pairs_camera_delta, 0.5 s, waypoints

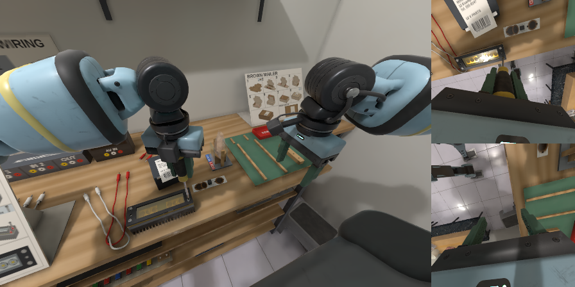R 195 64 366, 0 78 63, -36 -58 73, 75. L -82 69 355, 1 78 63, 99 6 -9, 29. Base. Head -21 39. Camera 472, 0 -77 -63

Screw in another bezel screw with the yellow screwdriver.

R: position x=+0 y=+0 z=+0 rotation rx=-0.1 ry=-0.1 rz=+0.0 | L: position x=-1 y=-6 z=-5 rotation rx=-0.1 ry=-21.8 rz=-17.4 grip=-29 | base forward=+0 left=+0 turn_left=+0.0
